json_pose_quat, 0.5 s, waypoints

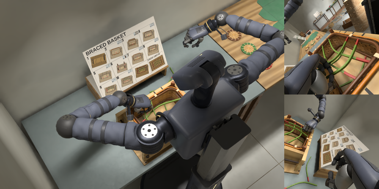R 433 -313 1019, 10 27 -96, 34 89 29, 9, tips 17 30 106, 18 64 108, 6 43 74, -10 40 66, -22 39 59. L 315 62 884, -3 -10 -99, 30 95 -10, 0, tips 17 -37 106, 19 -53 108, 6 -45 63, -10 -42 56, -21 -38 54. Base. Camera -335 554 2410, 42 -30 -86, -59 -81 0
{"right": {"position": [0.433, -0.313, 1.019], "rotation": [0.025, 0.180, 0.973, 0.145], "gripper": 0.009, "thumb": [0.017, 0.030, 0.106], "index": [0.018, 0.064, 0.108], "middle": [0.006, 0.043, 0.074], "ring": [-0.010, 0.040, 0.066], "little": [-0.022, 0.039, 0.059]}, "left": {"position": [0.315, 0.062, 0.884], "rotation": [0.006, -0.152, -0.987, 0.050], "gripper": 0.000, "thumb": [0.017, -0.037, 0.106], "index": [0.019, -0.053, 0.108], "middle": [0.006, -0.045, 0.063], "ring": [-0.010, -0.042, 0.056], "little": [-0.021, -0.038, 0.054]}, "base": [0.000, 0.000, 0.000]}

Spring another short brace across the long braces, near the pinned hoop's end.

{"right": {"position": [0.401, -0.295, 0.925], "rotation": [-0.002, -0.033, 0.997, 0.070], "index": [0.018, 0.065, 0.108], "middle": [0.006, 0.044, 0.074], "little": [-0.021, 0.039, 0.058]}, "left": {"position": [0.315, 0.062, 0.885], "gripper": 0.007, "thumb": [0.017, -0.028, 0.107], "index": [0.017, -0.061, 0.108], "middle": [0.006, -0.045, 0.065], "ring": [-0.010, -0.042, 0.057], "little": [-0.020, -0.038, 0.056]}}
